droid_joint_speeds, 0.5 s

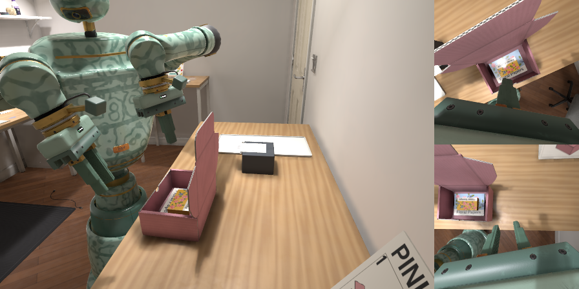R joints 89 42 -69 88 116 -99 23, 584 -196 211, 24 30 -92, 79 -62 0, 30. L joints 112 6 -98 81 130 -109 107, 514 0 225, 17 11 -98, -2 -99 -11, 0. Torso joints 331. Base. Camera 1058 -317 474, -69 60 -40, 66 75 -3

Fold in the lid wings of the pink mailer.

[0.00, 0.00, 0.00, 0.00, 0.00, 0.00, 0.00, 0.73, 0.40, -0.05, -0.25, -0.20, 0.20, 0.01, 0.90, 1.00, 0.000, 0.000, 0.000, 0.000]
